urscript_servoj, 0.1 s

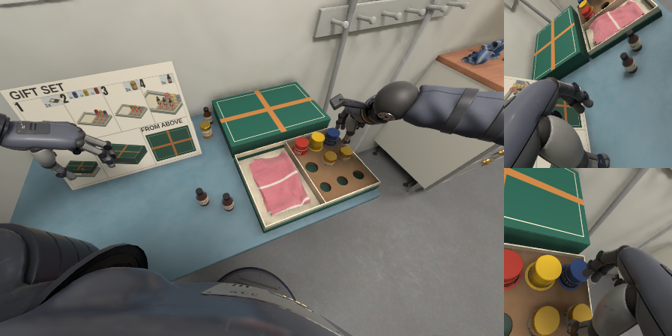R joints 104 41 -113 103 61 -57 70, 602 -156 135, 0 0 -100, 100 8 0, 61, tips 15 9 124, 24 84 125, 7 85 126, -10 41 66, -21 39 60. L joints 93 125 -82 125 121 -73 -46, 268 439 204, 0 0 -100, -70 71 0, 65, tips 15 -7 125, 24 -87 126, 6 -87 125, -10 -40 66, -21 -39 59. Torso joints 734. Base. Head 14 55. Camera 120 17 555, 56 14 -82, 24 -97 0
servoj([1.8092, 0.7102, -1.9644, 1.7923, 1.0710, -0.9875, 1.2139]) # right
rq_move(93) # right
set_thumb([0.015, 0.009, 0.124]) # right
set_index([0.024, 0.084, 0.125]) # right
set_middle([0.007, 0.085, 0.126]) # right
set_ring([-0.010, 0.041, 0.066]) # right
set_little([-0.021, 0.039, 0.060]) # right
servoj([1.6222, 2.1731, -1.4373, 2.1835, 2.1046, -1.2706, -0.8083]) # left
rq_move(81) # left
set_thumb([0.015, -0.007, 0.125]) # left
set_index([0.024, -0.087, 0.126]) # left
set_middle([0.006, -0.087, 0.125]) # left
set_ring([-0.010, -0.040, 0.066]) # left
set_little([-0.021, -0.039, 0.059]) # left
set_torso([0.734])
set_base([0.000, 0.000, 0.0000])
set_head([0.2456, 0.9597])

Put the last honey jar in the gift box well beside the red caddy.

servoj([1.8102, 0.7078, -1.9641, 1.7934, 1.0710, -0.9900, 1.2157]) # right
rq_move(94) # right
set_ring([-0.010, 0.041, 0.065]) # right
servoj([1.6229, 2.1747, -1.4396, 2.1801, 2.1061, -1.2715, -0.8134]) # left
rq_move(80) # left
set_ring([-0.010, -0.041, 0.066]) # left
set_base([0.000, 0.000, 0.0431])
